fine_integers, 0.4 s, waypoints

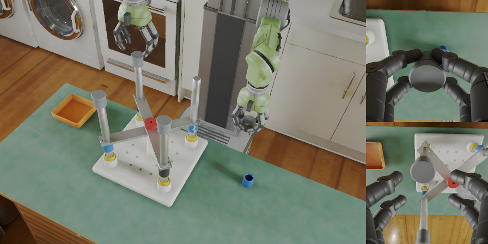R 567 -97 394, 1 0 -100, -5 100 0, 60, tips 18 -38 147, 18 38 147, -18 38 147, -18 -38 147. L 551 290 224, -1 0 -100, 0 100 0, 9, tips 21 11 143, 18 -14 145, -18 -12 145, -18 14 145. Base. Camera 1360 425 1081, -62 -27 -74, -44 90 4
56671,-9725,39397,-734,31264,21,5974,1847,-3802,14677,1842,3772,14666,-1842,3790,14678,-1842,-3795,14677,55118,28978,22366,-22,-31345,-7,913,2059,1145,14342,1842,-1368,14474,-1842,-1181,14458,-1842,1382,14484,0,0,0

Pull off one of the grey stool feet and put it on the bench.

55699,-10256,37784,-66,31439,-53,5983,1843,-3799,14681,1842,3798,14690,-1842,3823,14681,-1842,-3827,14681,52550,38141,8543,-17,-31378,-78,0,1659,-955,13242,2042,2528,11778,-1642,2513,11859,-1642,-2613,11789,8,7,-1
